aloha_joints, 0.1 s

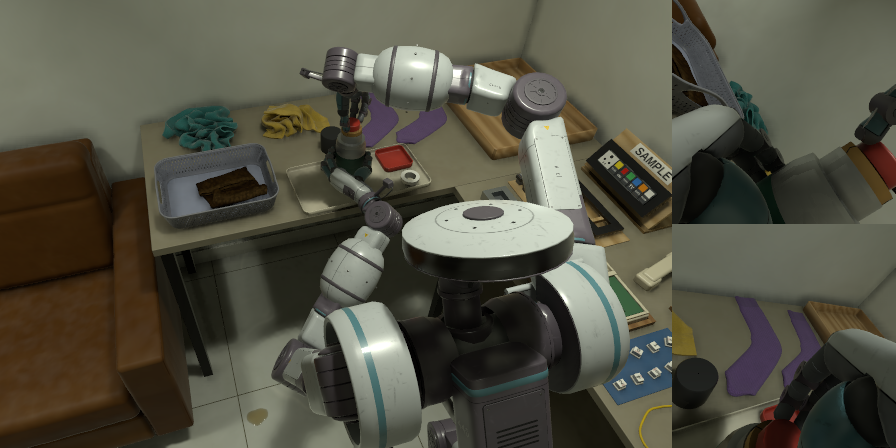R joints 147 19 -99 84 73 -101 104, 861 -22 1034, 0 0 -100, 72 -70 0, 36, tips 21 29 152, 30 85 154, 5 85 153. L joints 65 9 -41 110 -47 -70 144, 845 -18 919, 92 -40 0, -40 -92 -2, 78, tips 26 -10 154, 31 -109 155, 6 -108 154. Torso joints 275. Base. Camera -272 370 1890, 65 -20 -73, -28 -96 2
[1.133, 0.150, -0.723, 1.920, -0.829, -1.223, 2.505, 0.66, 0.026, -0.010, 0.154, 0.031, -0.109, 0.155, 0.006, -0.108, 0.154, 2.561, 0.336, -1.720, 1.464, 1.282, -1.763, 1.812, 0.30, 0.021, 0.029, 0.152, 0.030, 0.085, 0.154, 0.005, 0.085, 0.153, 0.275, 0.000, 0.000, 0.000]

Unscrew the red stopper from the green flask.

[1.129, 0.149, -0.720, 1.915, -0.818, -1.225, 2.508, 0.54, 0.026, -0.060, 0.143, 0.029, -0.076, 0.151, 0.006, -0.090, 0.152, 2.549, 0.459, -1.685, 1.582, 1.245, -1.490, 1.410, 0.17, 0.026, 0.070, 0.138, 0.029, 0.058, 0.145, 0.006, 0.073, 0.149, 0.274, 0.000, 0.000, 0.000]
